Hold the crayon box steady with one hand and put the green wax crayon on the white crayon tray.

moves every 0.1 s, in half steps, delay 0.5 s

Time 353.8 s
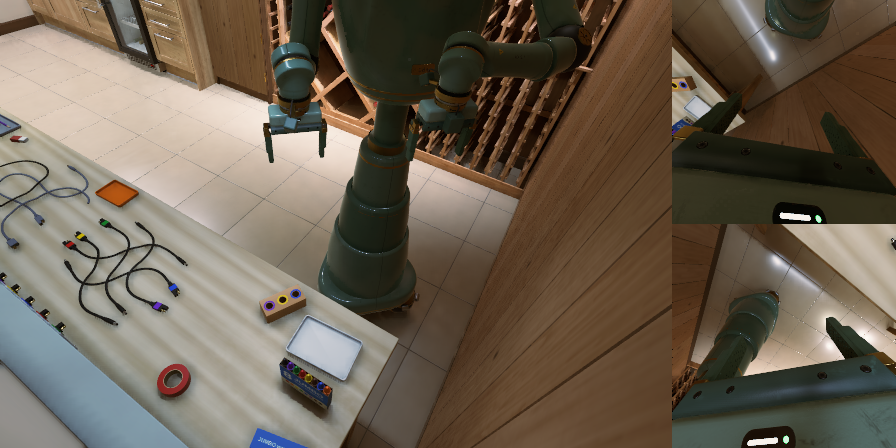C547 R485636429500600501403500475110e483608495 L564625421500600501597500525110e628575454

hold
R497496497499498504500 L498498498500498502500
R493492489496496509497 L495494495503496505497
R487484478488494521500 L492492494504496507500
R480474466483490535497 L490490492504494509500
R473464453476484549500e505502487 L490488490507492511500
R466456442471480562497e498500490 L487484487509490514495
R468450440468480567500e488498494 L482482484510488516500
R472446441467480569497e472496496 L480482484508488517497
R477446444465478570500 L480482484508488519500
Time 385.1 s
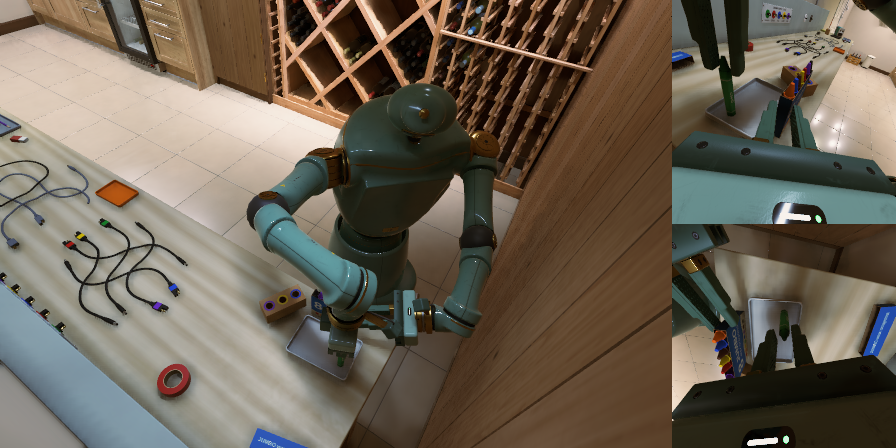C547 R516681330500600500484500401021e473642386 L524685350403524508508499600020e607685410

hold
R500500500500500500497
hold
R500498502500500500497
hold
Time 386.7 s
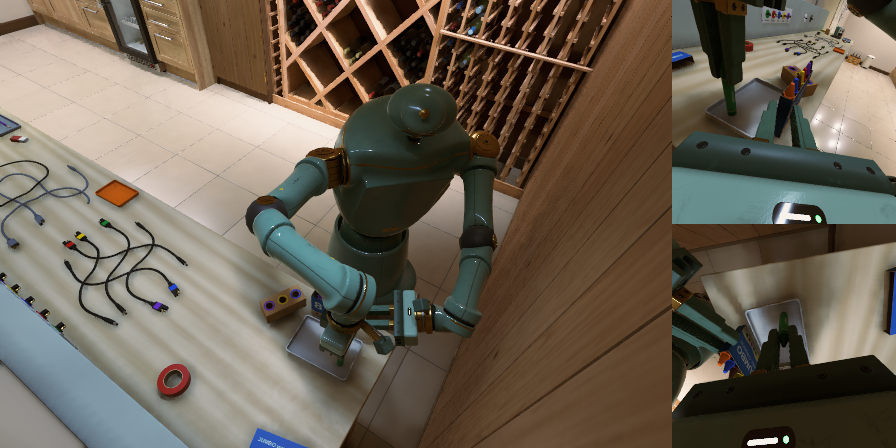C547 R516684330500600500457500410013e472645386 L524685350403524508508499600020e607685410

R471514515
R473516515
R473520515
R474522514
R476524512
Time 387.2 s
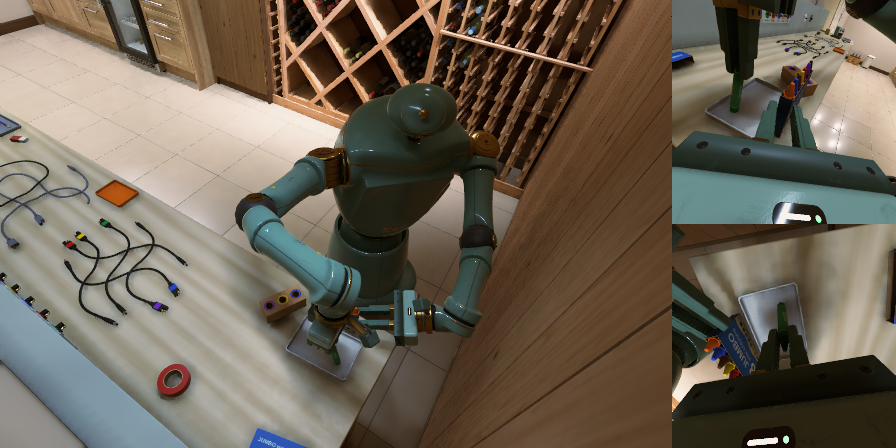C547 R509685333500600500457500410014e466646389 L524685350403524508508499600020e607685410

R480526511
R482526510
R486528509
R487530507
R491530504
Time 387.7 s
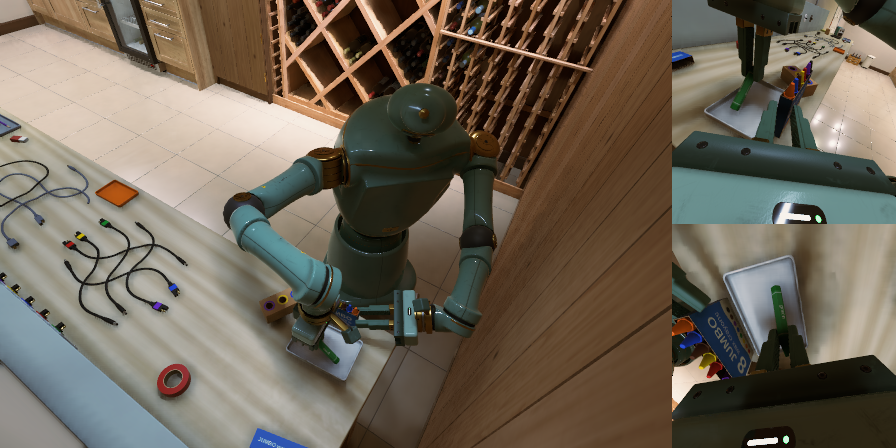C547 R502690337500600500457500410014e458649392 L524685350403524508508499600020e607685410

R493526504
R495520503
R497514503
hold
R500502502
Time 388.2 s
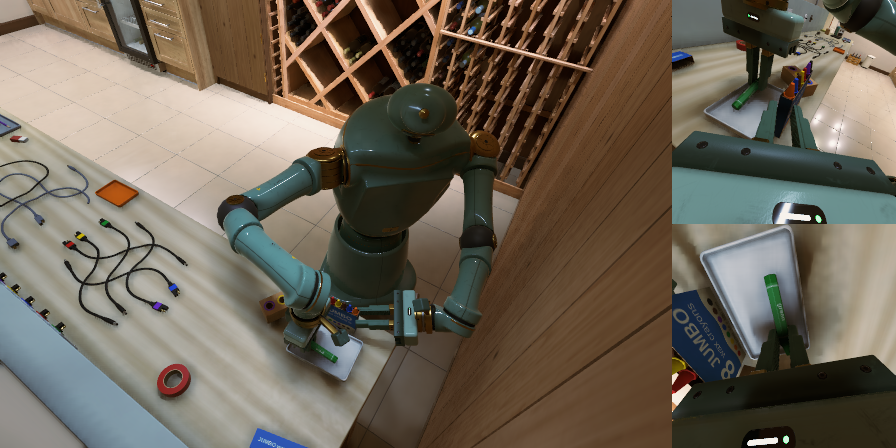C547 R498697339500600500457500410014e454653395 L524685350403524508508499600020e607685410

hold
hold
R500500502500500500505
R500498502500500500510
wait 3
R500494500
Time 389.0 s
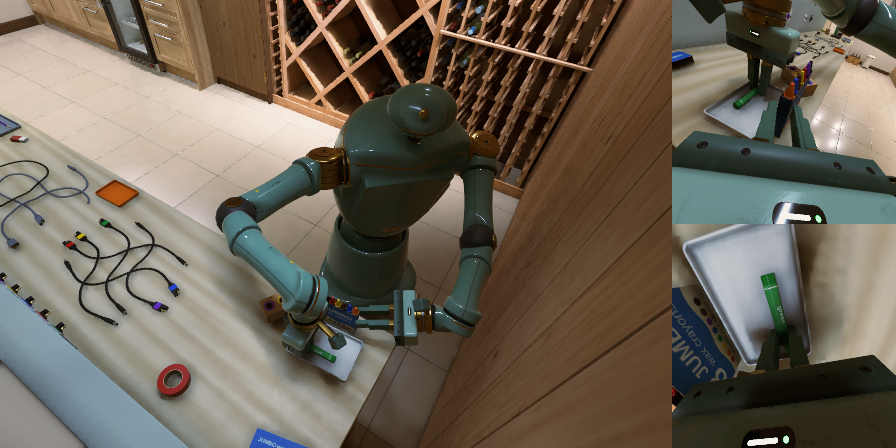C547 R497701339500600500457500410014e452656395 L524685350403524508508499600020e607685410

R500478500
R500458502500500500503
R504434507
R509414514500500500511
R518406525
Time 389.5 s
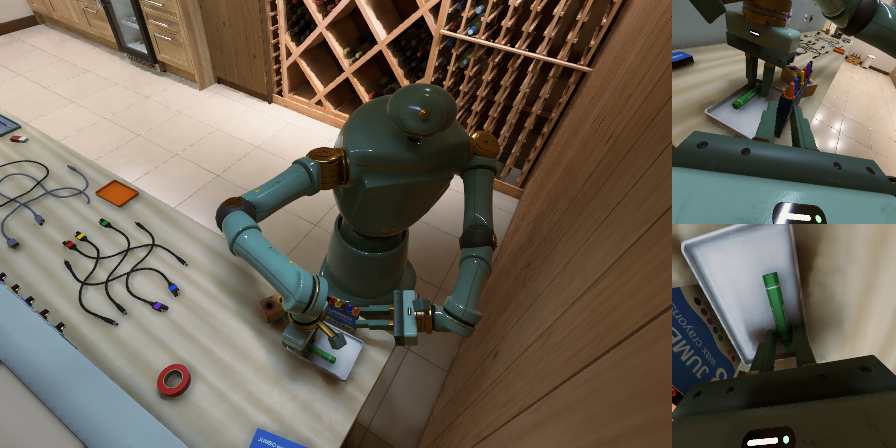C547 R497701339500600500457500410024e452656396 L524685350403524508508499600020e607685410

R525410537500498502505
R532430552
R535456564
R533490564
R528516559502500500495
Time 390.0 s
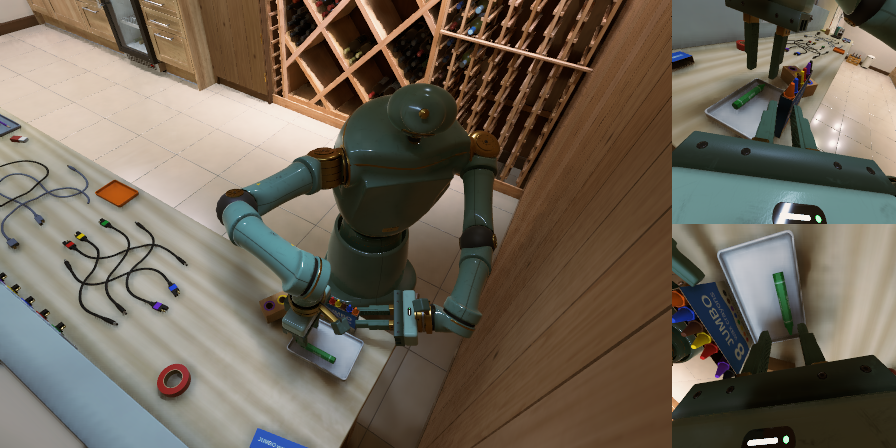C547 R498686341501600500457500410038e454649396 L524685350403524508508499600020e607685410

R514542536
R506556515500500500496
R501558504
R500546502
R500526502
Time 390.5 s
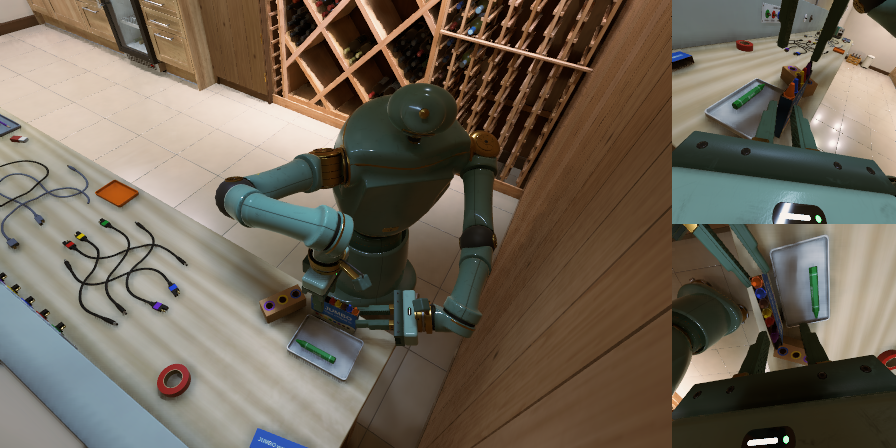C547 R507674355499600500458499409043e454642398 L524685350403524508508499600020e607685410

hold
hold
R500498502500500500495
hold
R500498500500500500495
